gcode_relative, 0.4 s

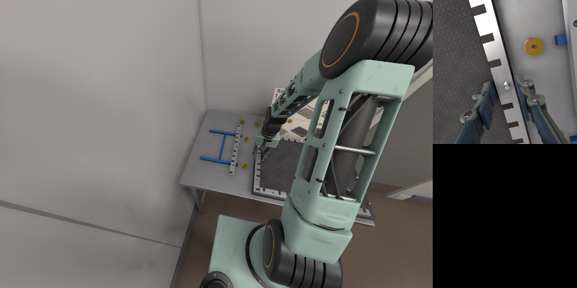R 451 17 71, 0 0 -100, 0 100 0, 32. Base. Head 12 52. Camera -7 151 715, 60 13 -79, 21 -98 0

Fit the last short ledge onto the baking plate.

G91 G1 X-0.1 Y0.8 Z13.0 A0.0 B0.0 C0.0 S41.9
